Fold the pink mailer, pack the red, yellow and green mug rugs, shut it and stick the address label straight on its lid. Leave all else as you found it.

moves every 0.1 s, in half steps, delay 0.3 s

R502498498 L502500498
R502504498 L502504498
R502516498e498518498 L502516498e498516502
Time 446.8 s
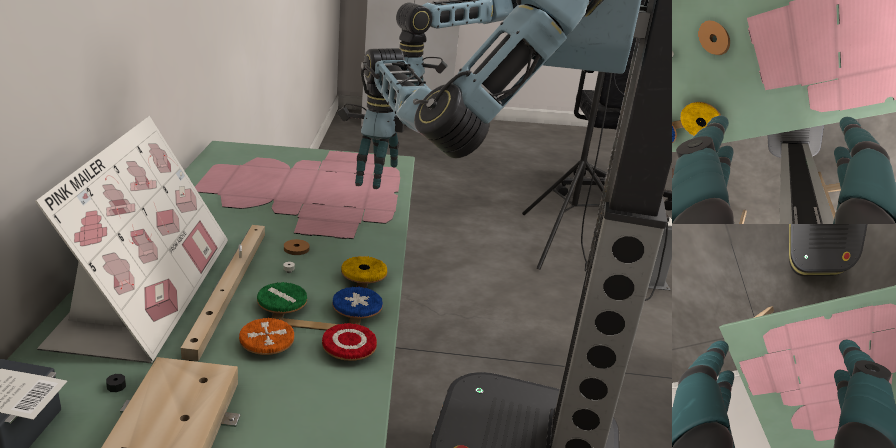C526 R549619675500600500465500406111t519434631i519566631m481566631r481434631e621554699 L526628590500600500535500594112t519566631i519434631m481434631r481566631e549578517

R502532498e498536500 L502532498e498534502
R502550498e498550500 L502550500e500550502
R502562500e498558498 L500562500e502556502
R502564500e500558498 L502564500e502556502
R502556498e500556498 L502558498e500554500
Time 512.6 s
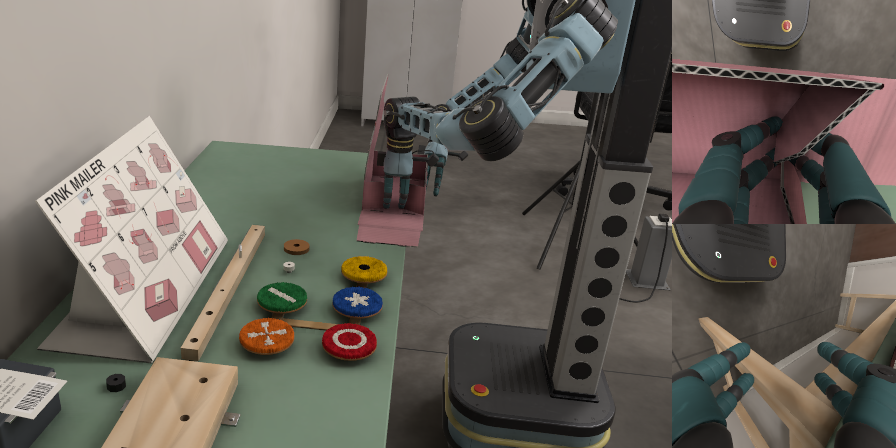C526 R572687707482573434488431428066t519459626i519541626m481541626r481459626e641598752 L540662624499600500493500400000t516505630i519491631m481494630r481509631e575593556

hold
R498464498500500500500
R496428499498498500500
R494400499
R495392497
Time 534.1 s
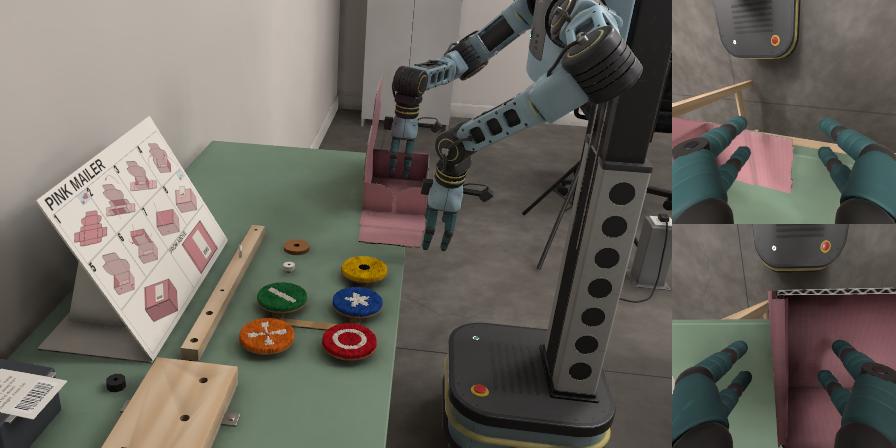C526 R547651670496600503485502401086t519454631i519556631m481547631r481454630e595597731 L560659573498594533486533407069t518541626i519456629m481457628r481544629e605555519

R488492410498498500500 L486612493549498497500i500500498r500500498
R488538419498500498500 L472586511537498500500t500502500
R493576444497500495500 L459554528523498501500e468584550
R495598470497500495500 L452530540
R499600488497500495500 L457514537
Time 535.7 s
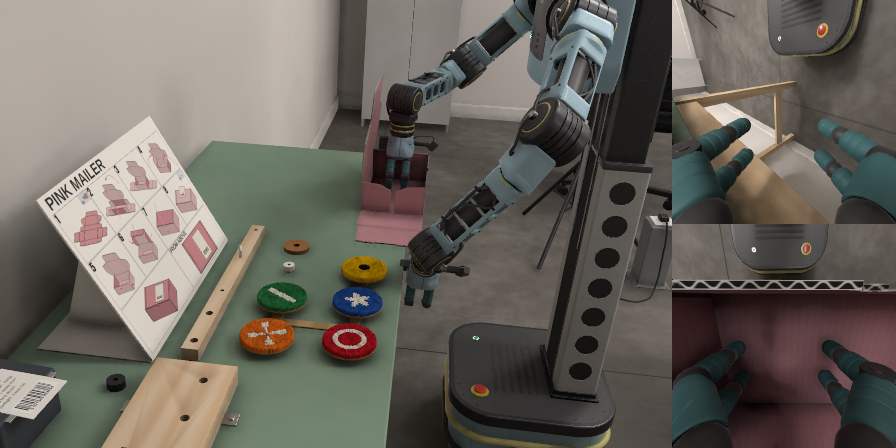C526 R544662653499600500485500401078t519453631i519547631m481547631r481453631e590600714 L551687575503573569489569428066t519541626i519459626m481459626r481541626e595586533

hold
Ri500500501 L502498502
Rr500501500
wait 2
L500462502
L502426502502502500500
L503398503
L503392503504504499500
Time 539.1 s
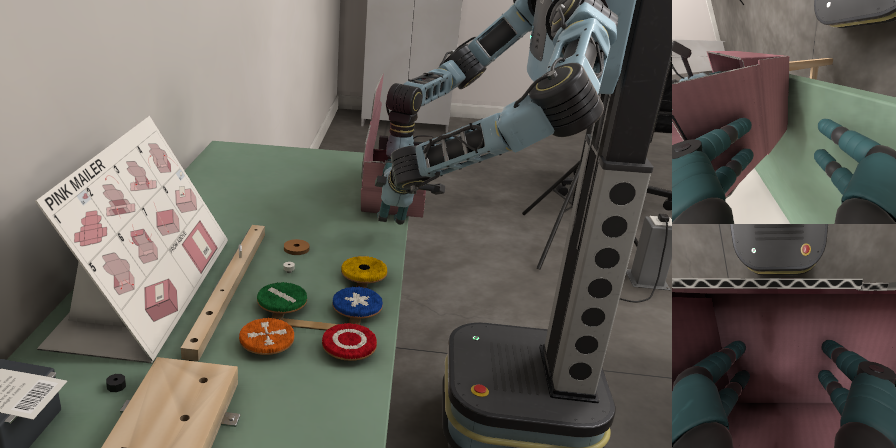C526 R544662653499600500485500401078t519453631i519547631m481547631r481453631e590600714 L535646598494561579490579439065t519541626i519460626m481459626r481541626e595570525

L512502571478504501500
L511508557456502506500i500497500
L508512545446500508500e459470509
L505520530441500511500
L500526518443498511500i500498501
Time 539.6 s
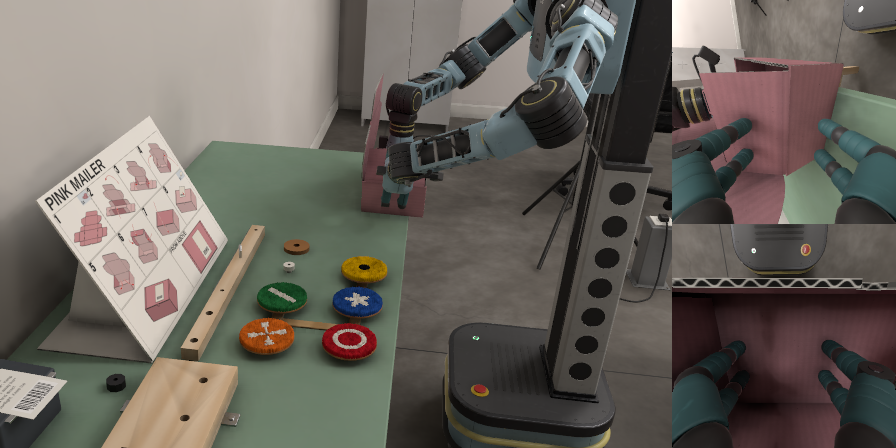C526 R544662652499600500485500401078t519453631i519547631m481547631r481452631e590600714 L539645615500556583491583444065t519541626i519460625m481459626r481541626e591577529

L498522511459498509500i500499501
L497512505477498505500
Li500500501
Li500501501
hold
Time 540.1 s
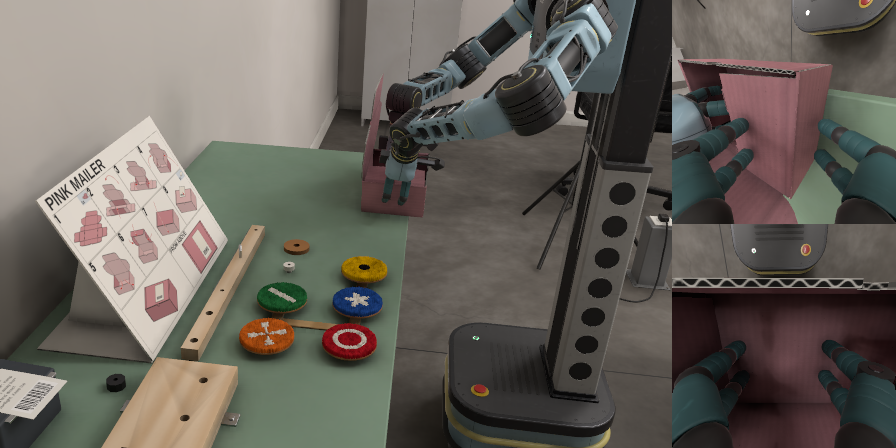C526 R544662653499600500485500401078t519453631i519547631m481547631r481452631e590600714 L539649620495582557486556418068t519541626i519457626m481459626r481541626e583573532

Ri500499500 Li500502500
Li500502500
L500504502498500500500t500495494m500506492r500494492
L499512506494500499500t500494492
L500520508488500501500t500494492m500506492r500494492
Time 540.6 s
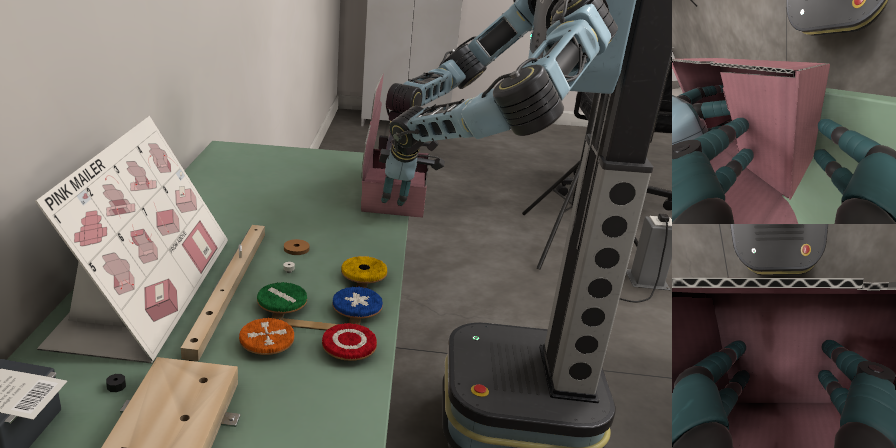C526 R544662653499600500485500401078t519453631i519547631m481547631r481452631e590600713 L539649620495583556486555418068t519541626i519457626m481459626r481541626e582573533

L498524511484500502500t500494494m500506494r500494494
L498526509482500504500t500493494m500507494r500493494
L499526506484500504500t500494495m500506495r500494495
Ri500499501 L499524504484500504500t500495496m500505496r500495496
Rm500501501 L500522502484500504500t500497497m500503497r500497497
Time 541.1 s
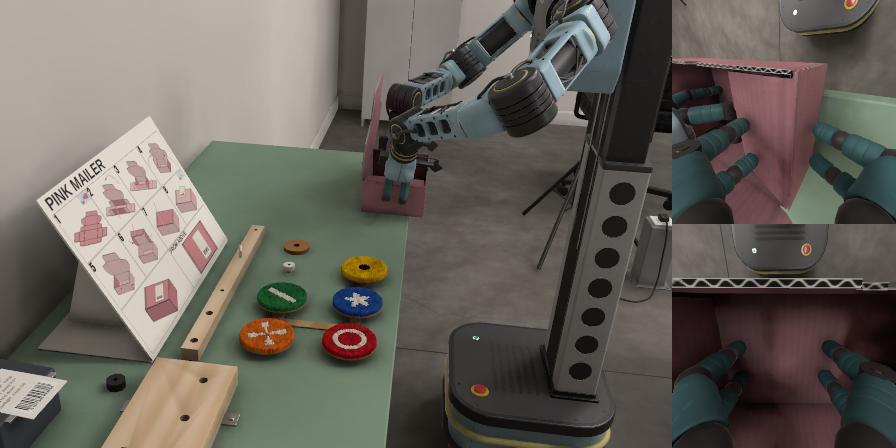C526 R544662653499600501485500401078t519453631i519547631m481547631r481452631e590600713 L539653621495587550486548414057t519532615i519458626m481468616r481532616e580575535

L498520500484500504500t501500500m500499500r500497497
L500520498482500502500t500501501m500499501
Ri500499501 L500520498482498502500r500497498
L499520496484498502500r500497498
L499518496486500501500r500496499
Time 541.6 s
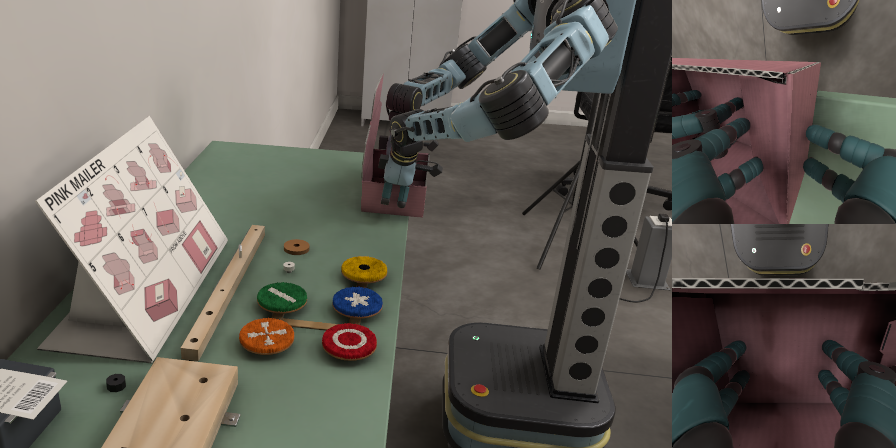C526 R544662653499600500485500401078t519453631i519547631m481547631r481452631e590600714 L539658621492591540484538409052t519527612i519459626m481472612r481526611e577577538

L499518494480500501500r500496499
R503512503i500498501 L499520494473502498500r500495500
R503494503 L498522492464502496500r500495500
R503468503500500502500t499502500 L500524490460502495500r500495500
R507432503502500508500 L500522490458500495500r500495500
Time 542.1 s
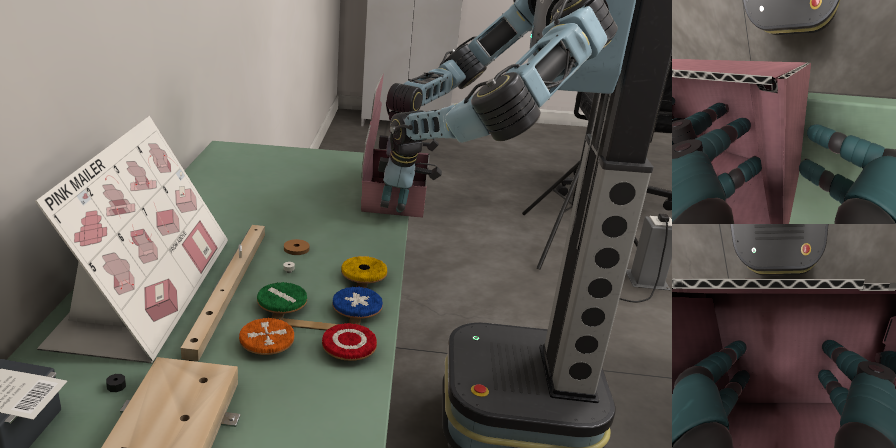C526 R544662653499600500485500401078t519453631i519548631m481547631r481452631e590600714 L538662620491596527484525405053t519528612i519459626m481471613r481521609e575579542

R511400504501502514500t500499500i500500499 L502520491460500497500t500499500i500502500m500501500r500499500
R516384507503502520500t501498500i500501499m500499500e487478534 L504524491467500497500t500491496i500523497m500515494r500490493
R519376512503502522500 L505528493475500498500t500483491i500542489m500525485r500482485e478510540
R528376516504502519500 L504532491t500481487i500551481m500529479r500478479
R538378522504502516500e474454539 L504534489t500488492i500549482m500522484r500478479
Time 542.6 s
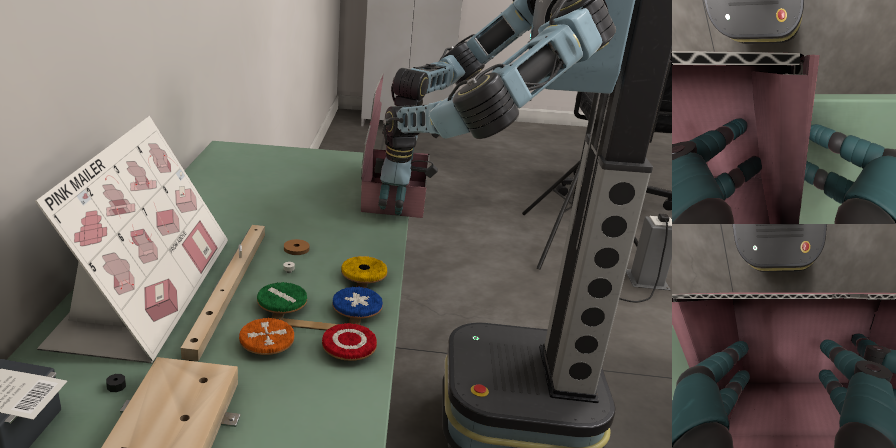C526 R545650653494600501485500401075t518455631i519546632m481548632r481452631e590599717 L538664618495600504484503401055t519528612i519456624m481471613r481517609e569580550

R547380524505502511500e463432545 Lt500492495i500540486
R549388526504500507500e459418544 Lt500487491i500511489m500517488r500480490
R537424520e470440529 L503516497i500510478r500475488
Lt500487491
Lr500476486
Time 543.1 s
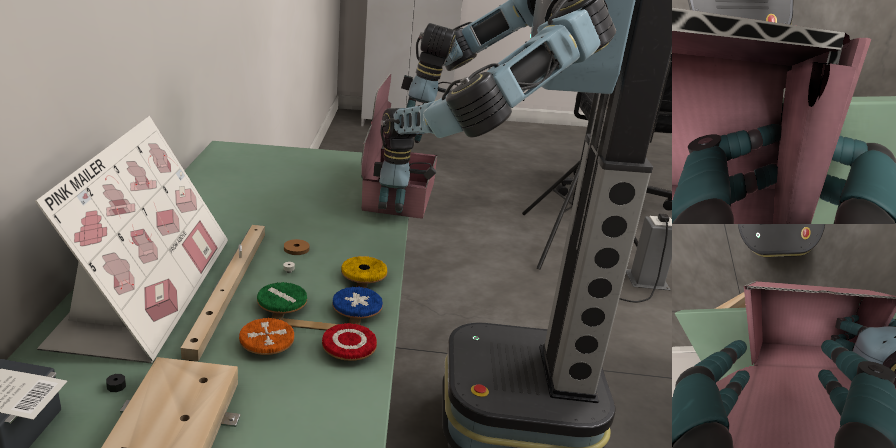C526 R552624657480598503483499401077t519453631i519547631m481547632r481452631e586591725 L538666617497600497485497401004t519513606i519492613m481489603r481508601e567581554

Li500512482m500519487
R500500502 L505516503t500491493
L505516503497500497500i500512485m500519487r500480487
L504516501495500497500t500496497i500506494m500510495r500489495
L504516499489500498500t500501500i500500501m500499500r500501500
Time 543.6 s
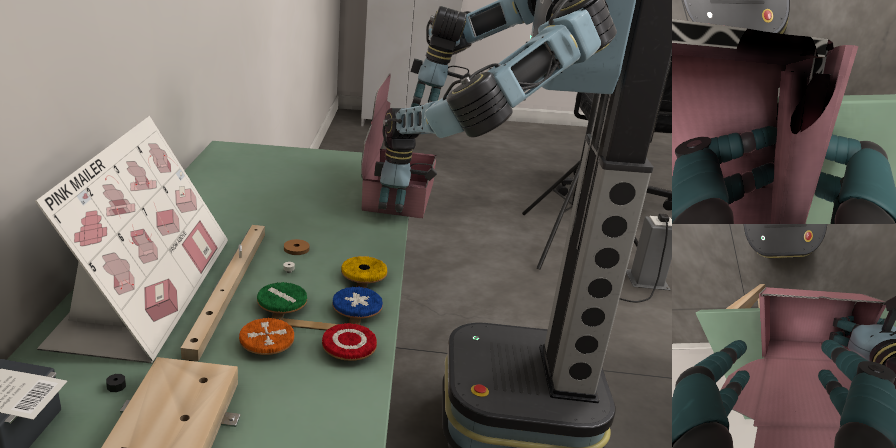C526 R556617659480598504484500401077t519453631i519547631m481547632r481452631e582584729 L538666616494600496484495401003t519508605i519489608m481487604r481505603e567581553

L504518499489500498500t500502500i500498501m500498500r500502500
L504518499491500498500t500504500i500497500m500497501r500504501
hold
hold
L504514499
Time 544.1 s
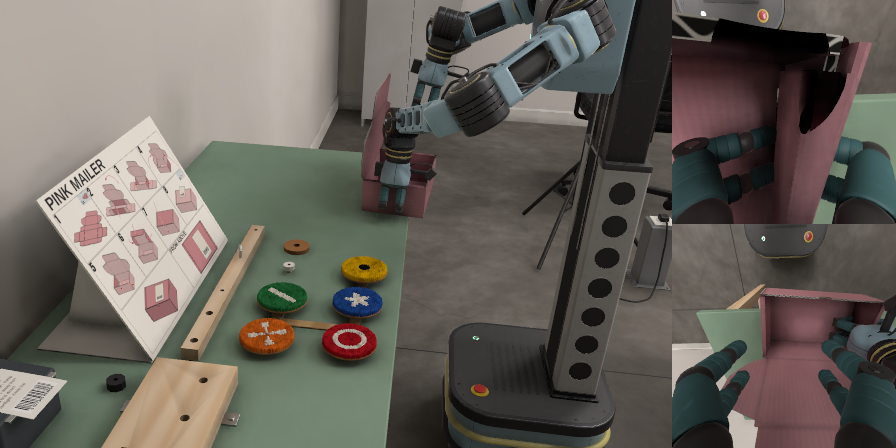C526 R556617659480598504484500401077t519453631i519547631m481547632r481452631e582584729 L538667616494599491484490402008t519511605i519486608m481484604r481507603e566582555

hold
hold
R496454493500500502500e474456496 L503512503504500499500t500498503i500504501m500501504r500500505
R493408485501500506500e454416488 L503510505508500500500
R487372478e443378482 L503508505508500500500t500498503i500504501
R478370476e449360485 Lt500496501i500505500m500503502r500497502
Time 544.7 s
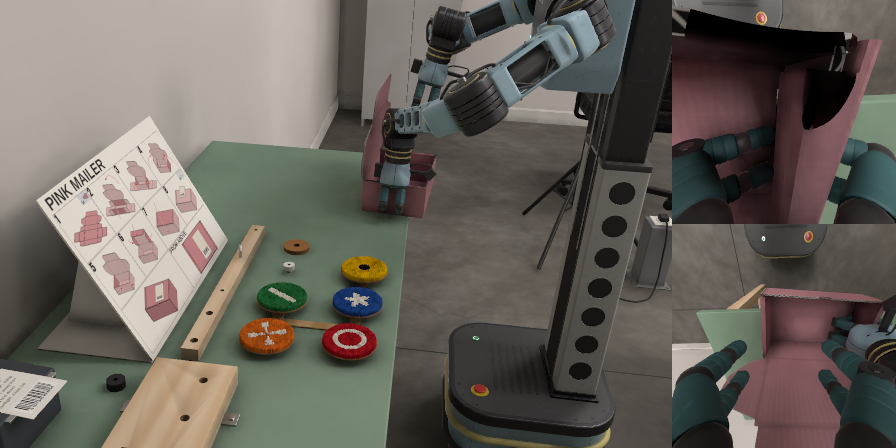C526 R556617659480598504484500401077t519453631i519547631m481547632r481452631e582584729 L538667616495599491484490402012t519513606i519485608m481483605r481509604e566582556

R448388479499500494500e463364482 L502506502t500501500i500499500m500504501r500501501
R414412483497500486500e475370481 Li500499500m500504501
R384438488495500479500e485392471 Lt500499499i500501499m500500499r500499500
R375458492495500477500e485426454 Lt500493496i500510494m500507495r500491494
R408476494494500483500 Lt500488491i500517487m500514488r500484487
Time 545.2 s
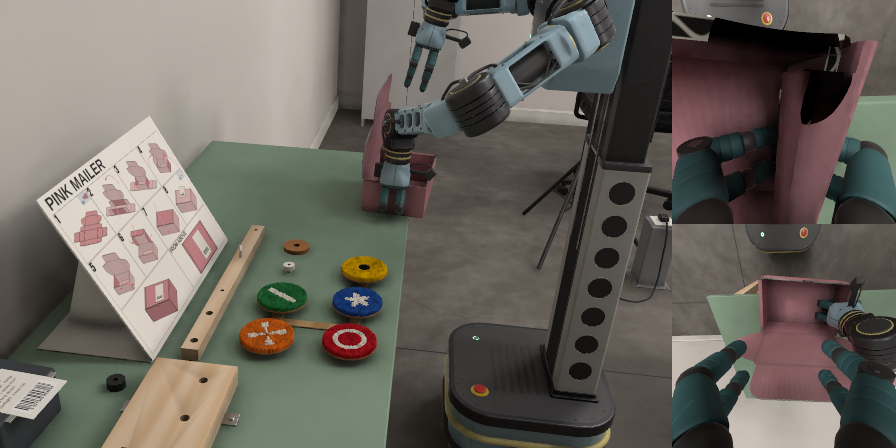C526 R550593655479598504484501401077t519453631i519547631m481547632r481452631e572561726 L538667616496600495484494402007t519511609i519488609m481486609r481509609e567581554

R452490499496500491500 Lt500486488i500520482m500519483r500481482
R486498501 Lt500487489
Li500518483m500517484r500483483
Lm500517485
hold
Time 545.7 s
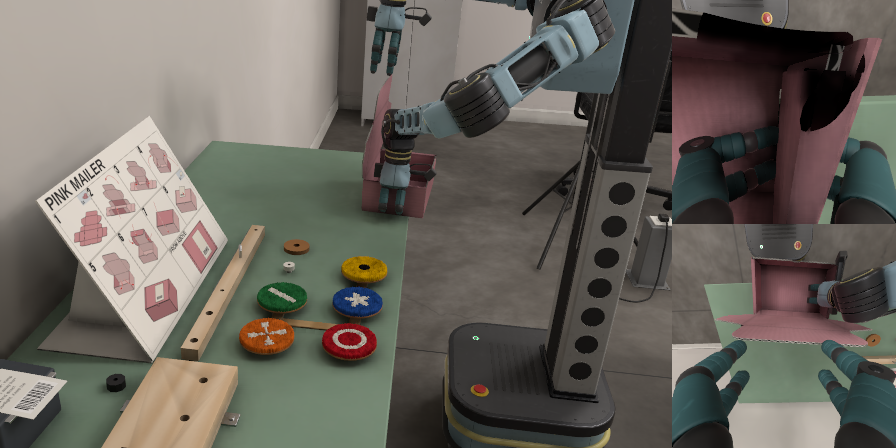C526 R531586653493600501484500401077t519453631i519547631m481547632r481452631e569546719 L538667616496600495484494402003t519509608i519491608m481488608r481507608e567581554

R509508504501504504500
R522518507502512508500
R527542508502514508500
R516570507501510506500
R501592504
R491602504
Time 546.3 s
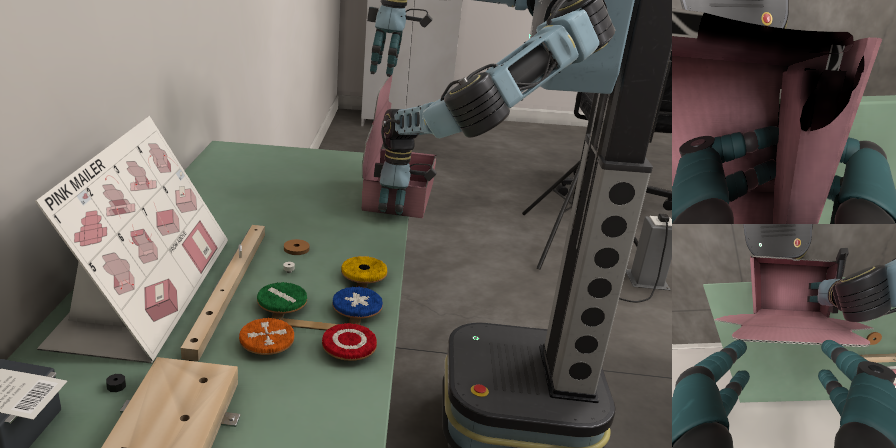C526 R532588653489599502480500402077t519453631i519547631m481547632r481452631e570548721 L538667616496600495484494402003t519509608i519491608m481488608r481507608e567581554

R481582506503500514500
R469544509508500537500
R467512510513500558500e503486512
R477498505514500569500
R488498503515498573500
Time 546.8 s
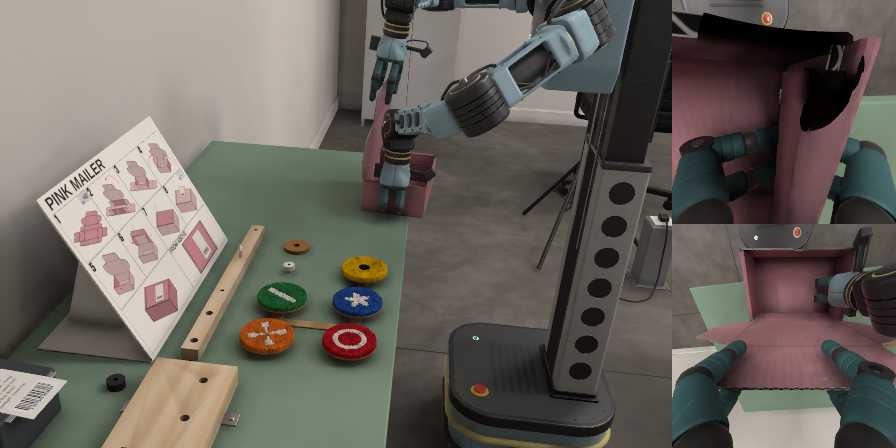C526 R532605654487599504477501403077t519453631i519547631m481547632r481452631e570555722 L538667616496600495484494402002t519509608i519491608m481488608r481507608e567581554

R492502502517498574500m500500499r500501500
R489506505517500574500
R483512506517500574500t499499499
R479516507517500576500 Lt500488491
R475522508517500576500e490522449
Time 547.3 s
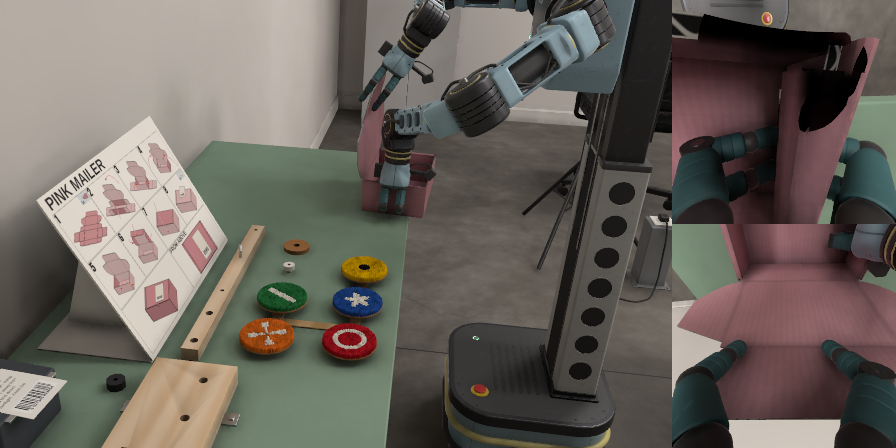C526 R526606656443581514477501403077t519453631i519547631m481547632r481453631e570553723 L538667616496600495484494402002t519509608i519491608m481488608r481507608e567581554

R475526508517500576500t499499500e492532438
R475530508517500576500e495540431
R481524504514500562500
R488516503509500539500
hold
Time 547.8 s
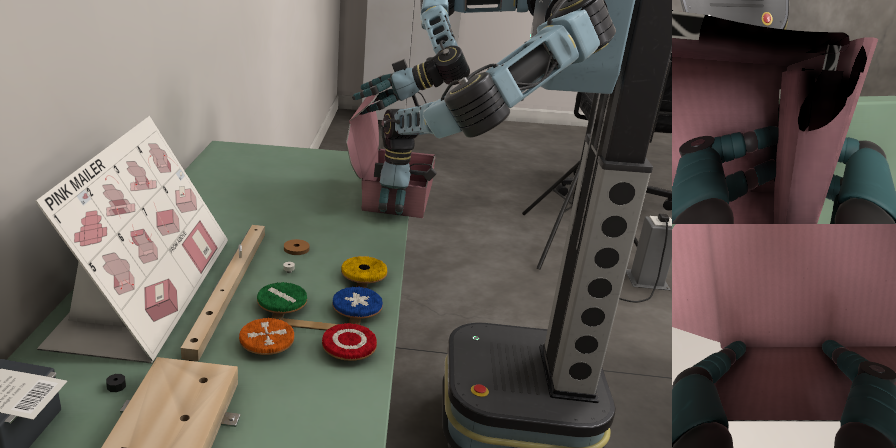C526 R520609657408533522477500403078t518453631i519548631m481547631r481453631e568558712 L538667616496600495484494401002t519509608i519490608m481488608r481507608e567581555

Rt501500500i500499501
R502498502500502490500
R510490500495502468500m500500501
R518484498490502449500t500501500
R522478497488502439500
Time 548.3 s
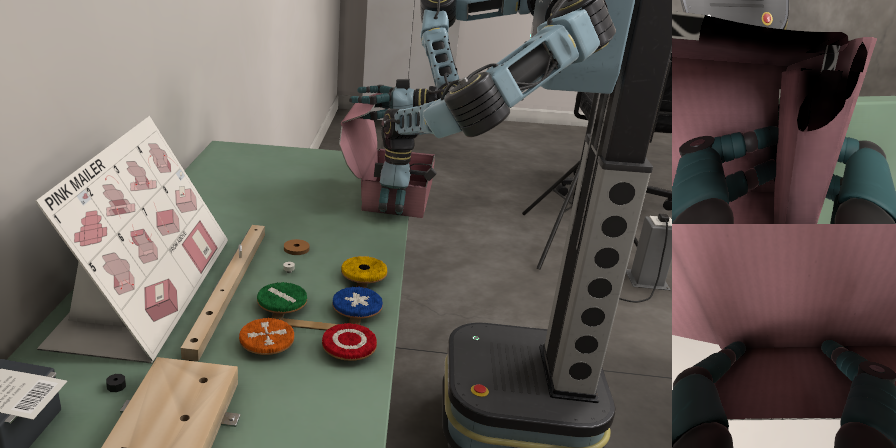C526 R518611657403511522478499403078t518452631i519547631m481547631r481453631e568561708 L538667616496600495484494401002t519509608i519490608m481488608r481507608e567581555

R526474496486500438500
R532470495486500440500i500500499e506468546
R543458492487500445500e505466532
R558440487489500453500
R572428483491500461500i500501500
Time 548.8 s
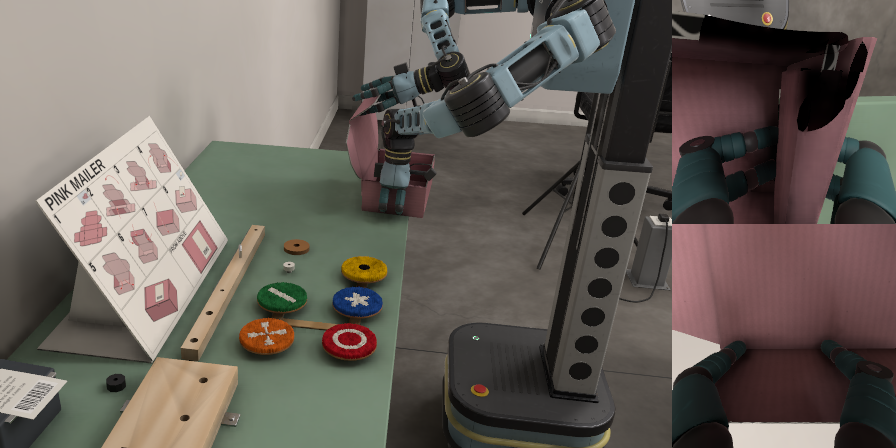C526 R523608657414547520477500403077t519453631i519547632m481547632r481453631e569555718 L538667616496600495484494401002t519509608i519490608m481488608r481507608e567581555

R580424482492500463500 Lr500483482
R566436485493500471500
R543460490
hold
R506494501501502496500
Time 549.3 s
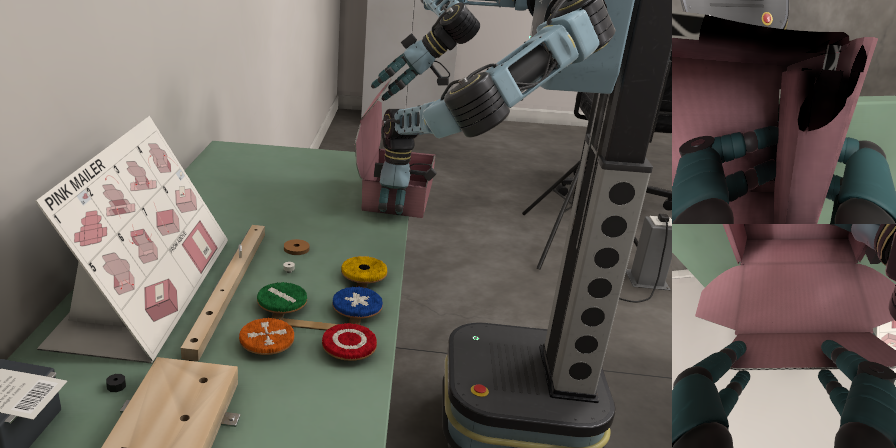C526 R536596653433573515477500403078t519453631i519547631m481547632r481453631e570549721 L538667617496600495484494401002t519509608i519490608m481488608r481507608e567581554

R502498500
hold
hold
R515494538e512472536
R528486576e528462576 L502504498
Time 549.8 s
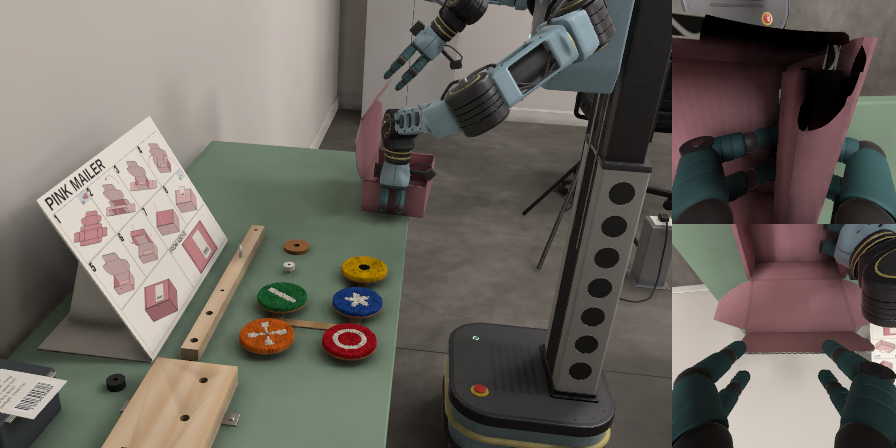C526 R540593653437576515477500403078t519453631i519548631m481547632r481453631e570548720 L538667617496600495484494401002t519509608i519490608m481488608r481507608e567581554

R536480605e543468605 L486500485
R536482613e554482611 L470496468500498500500
R517504617500498498500 L450494450500496502500
R497530622501498496500 L437496441500496502500
R480548628501496494500 L432496436500496502500
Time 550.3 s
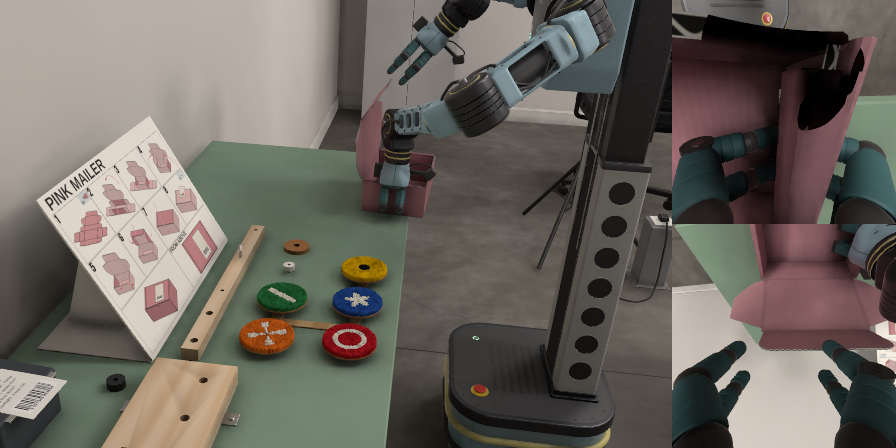C526 R543591662437576515477500403078t519453631i519548631m481547632r481453631e573543730 L538667616496600494484494402002t519509608i519490608m481488608r481507608e567581554

R473554631501496494500 L429498434500496500500
R477556631 L429498432500494500500
R486556628499496496500 L429498432500494502500
R500556625499496496500 L429498430500494502500
R512556622501496496500 L431498430
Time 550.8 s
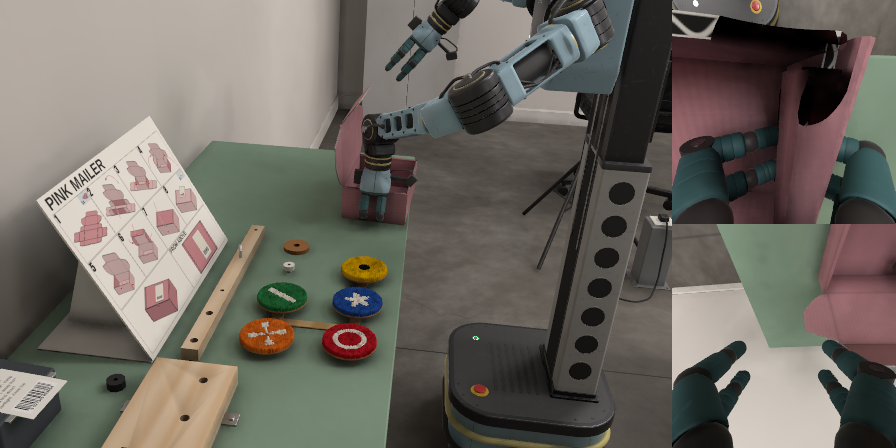C526 R542597688439578513480500402078t519453631i519548631m481547632r481453631e592547755 L525666604496600494487494401002t519509609i519490608m481488608r481507608e567579551

R516556622501496496500 L431498430500496502500
R514556622501496496500 L434498435500496502500
R506556624499496496500 L455498455
R500552617499496496500 L476498477
R499536584
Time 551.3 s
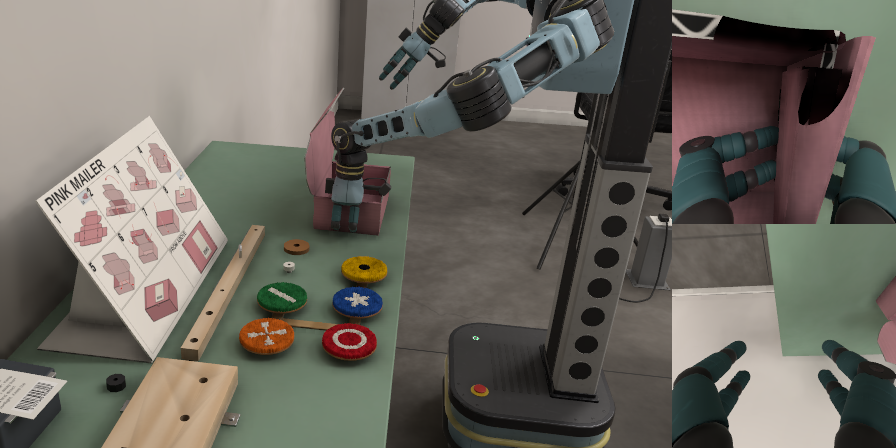C526 R541609714441580510483500401078t519453631i519548631m481547632r481453631e619552769 L509666589496600495490494401002t519509609i519491608m481488608r481507608e567578551

hold
R503504514
L502500500500498500500
hold
hold
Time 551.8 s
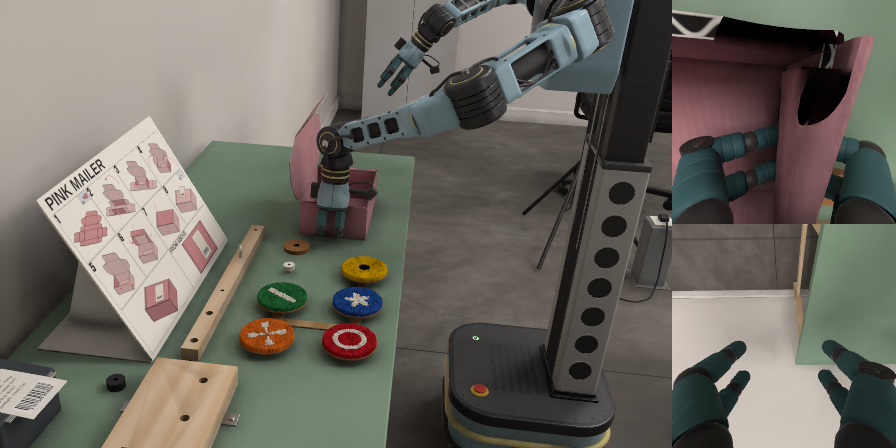C526 R542619736443582508486500401078t519453631i519548631m481547632r481453631e635553772 L503666584496600494491494401002t519509609i519490608m481488608r481507608e565578553

hold
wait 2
R502498498 L504498499
hold
hold
Lt500488491i500518482r500482481
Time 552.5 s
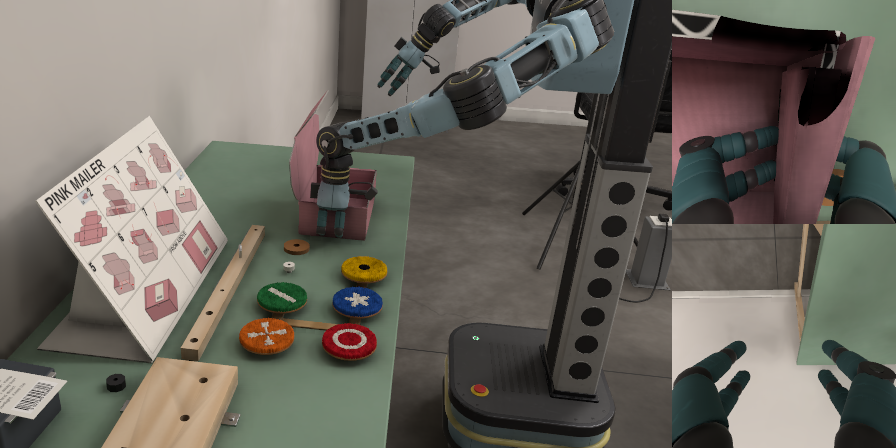C526 R542619736443582508485500401078t519453631i519548631m481547632r481453631e635553772 L503666584496600494492494400002t519509609i519490608m481488608r481507608e565578553

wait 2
Lt500494496i500510492m500509493r500490491
L502496500t500500499i500500501m500501500r500501500
Lt500502500i500498500m500498500r500502500
L502488500t500504499i500496499m500496499r500504499
L502460500503504503500t500510499i500490499m500490499r500512499e503476479
L504426499507506505500t500519502i500482502m500481505r500521502e510460461
L504400499510508506500t500515503i500486503m500487504r500517503
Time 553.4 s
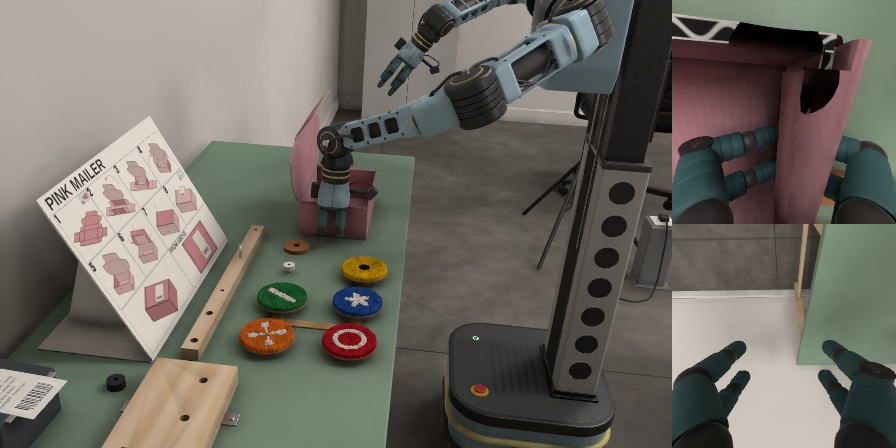C526 R542618736443582508485500401078t519453631i519548631m481547632r481453631e635553772 L503666584496600494492494400006t519511609i519489610m481486609r481509609e565578553

L506392492510508506500t500508503m500494503r500510503
L509402469508508506500t500501501i500497501
L515418441505506505500
L520438415
L522454407502502502500
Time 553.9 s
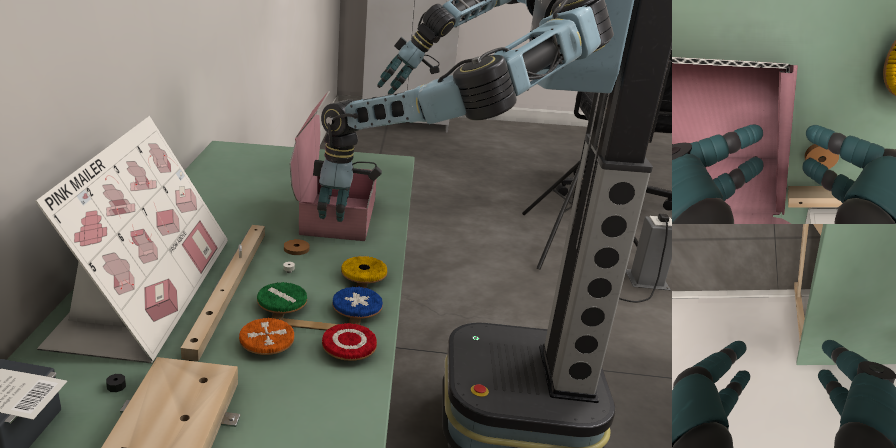C526 R542618736443582508485500401078t519453631i519548631m481547632r481453631e635553772 L503649583492600499488498401038t519527612i519473611m481472612r481527611e569569542

L516472429
hold
hold
hold
hold
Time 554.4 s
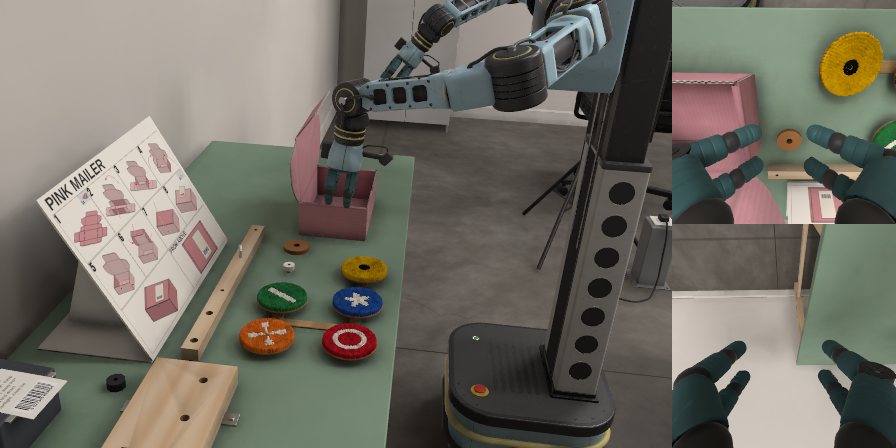C526 R542618735443582508485500401078t519453631i519548631m481547632r481453631e635553772 L506638569489599502486500401038t519527612i519473611m481472612r481527612e578564533

hold
R504498499 Lt500502503i500498503m500499502r500502503
L502498500t500510511i500490511m500490510r500510511
Lt500523518i500476518m500476518r500524518
Lt500531516i500467517m500467517r500533517
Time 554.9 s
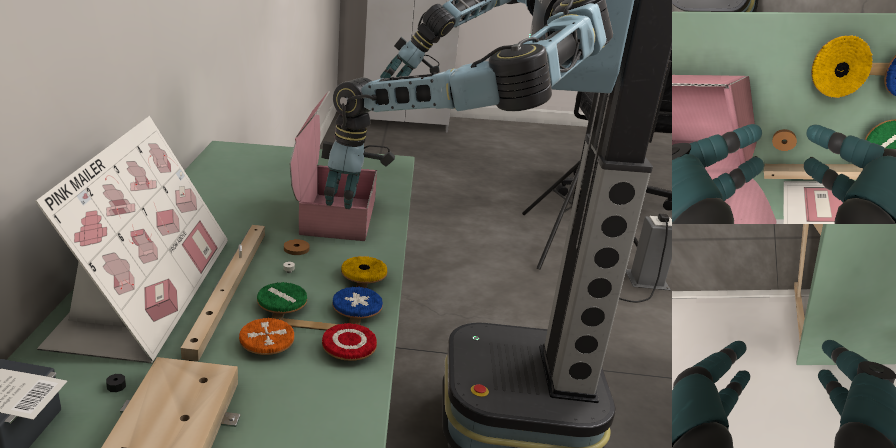C526 R542618736443582508485500401078t519453631i519548631m481547632r481453631e635553772 L507638567490599502486500401038t519527612i519473612m481472612r481527612e578563532

Lt500526509i500471510m500471510r500529510
Li500481503m500481503r500519503
Lt500508500
hold
hold
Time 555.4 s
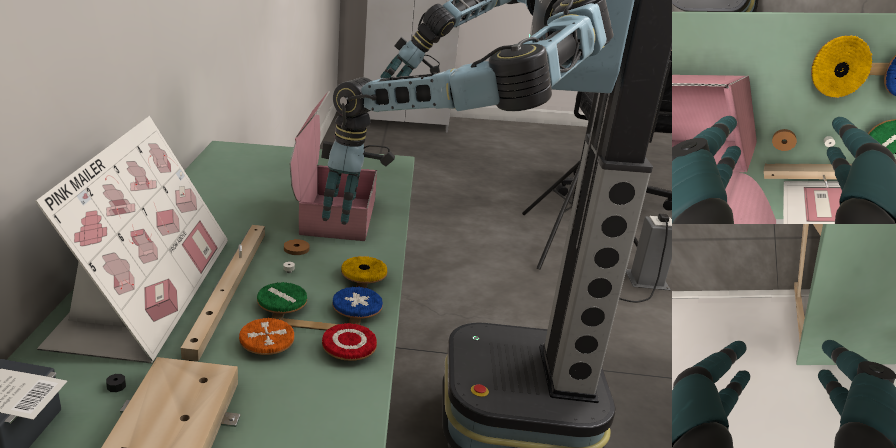C526 R542618736443582508485500401078t519453631i519548631m481547632r481453631e635553772 L507638567490599502486500401108t518562631i519437631m481437631r481563631e578563532

Rt500499500m500501499r500499500
Rt500494501i500505501m500506500r500494501
Rt500487501i500512501m500512500r500487501
Rt500484500i500516500m500517500r500483500
Rt500486499i500514499m500515499r500486499
Ri500509499m500509499
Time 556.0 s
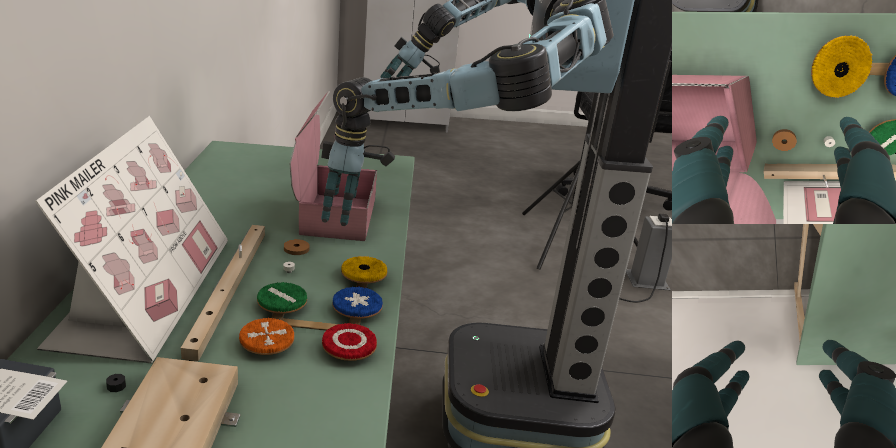C526 R542618736443582509485500401083t519450631i519550631m481549631r481450631e635553772 L507638567490599502486500401112t518566631i519434631m481434631r481566631e578563532

Rt500497500
hold
hold
B500503500
B502511500
B503522500
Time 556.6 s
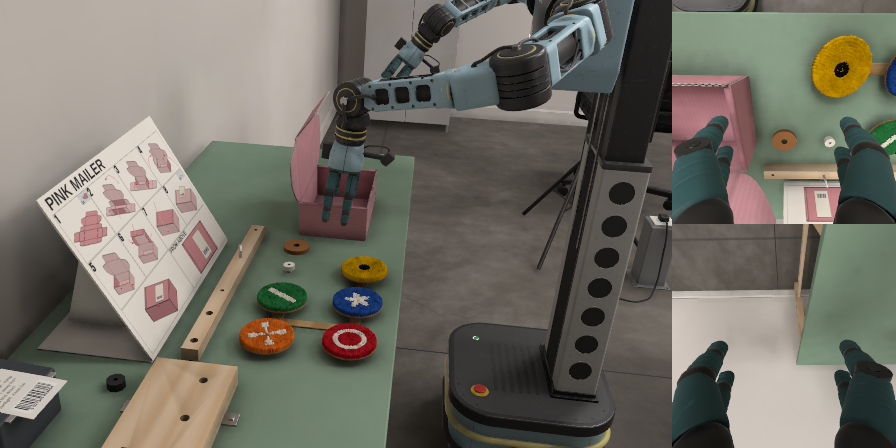C526 R542618736443582509485500401111t519434631i519566631m481566631r481435631e635553772 L507638567490599502486500401112t518566631i519434631m481434631r481566631e578563532

B505533500
B506543501
B508551501
B509557501
B509561501
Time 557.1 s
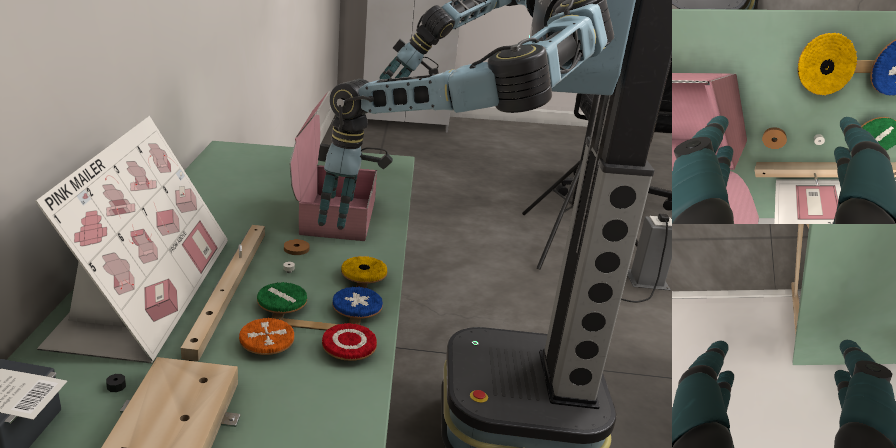C526 R539619728443582508485500401111t519434631i519566631m481566631r481434631e632553763 L504638560490599501485500401112t518566631i519434631m481434631r481566631e576563524

B509563501
B509562500
B508559500
B508553501
B507546501
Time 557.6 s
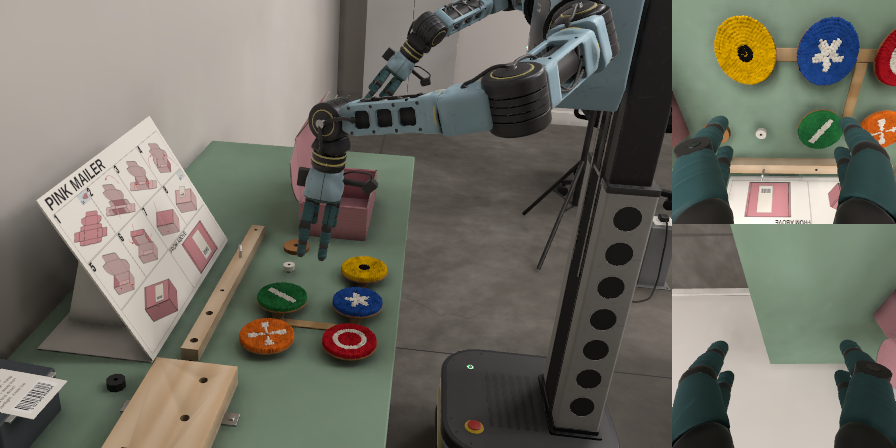C526 R529618694443582508486500401111t519434631i519566631m481566631r481434631e621553727 L494638525490599502486500401112t518566631i519434631m481434631r481566631e565563487

B505537501
B504526500
B502514500
hold
hold
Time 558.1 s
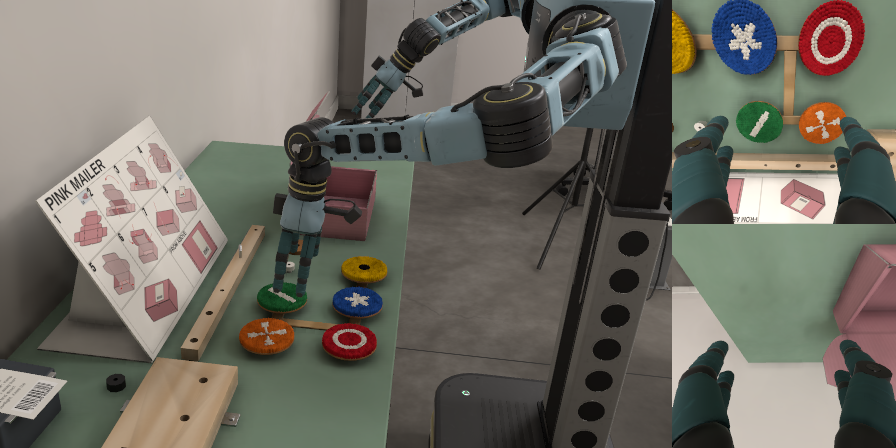C526 R521618668443582508486500401111t519434631i519566631m481566631r481435631e614553705 L487638500490599502486501401112t518566631i519434631m481434631r481566631e559563465

hold
hold
hold
hold
hold
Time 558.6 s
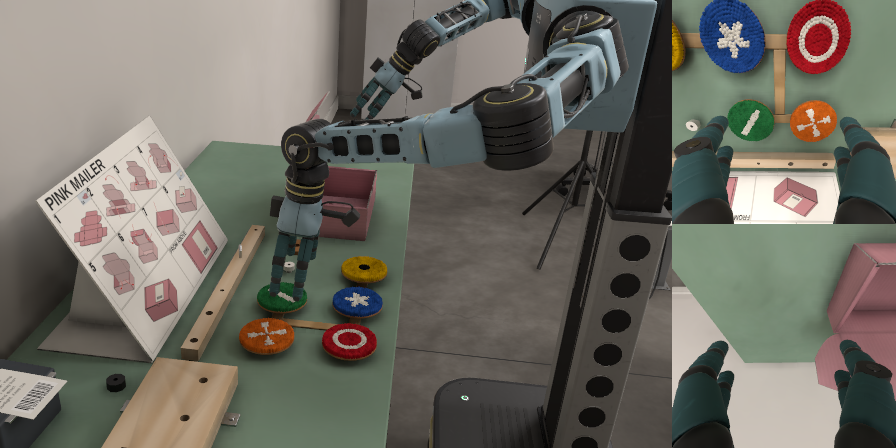C526 R521619668443582508486500401111t519434631i519566631m481566631r481434631e614553704 L487638499490599501486500401112t518566631i519434631m481434631r481566631e559563464

hold
L549496472500500498500t500499500i500501500m500501500r500499500
L594498446499500496500t500495502i500509503m500508503r500492503
L626504424499500496500t500498500i500502500m500501500r500499500
L627516426499500496500t500493502i500511503m500511503r500489503
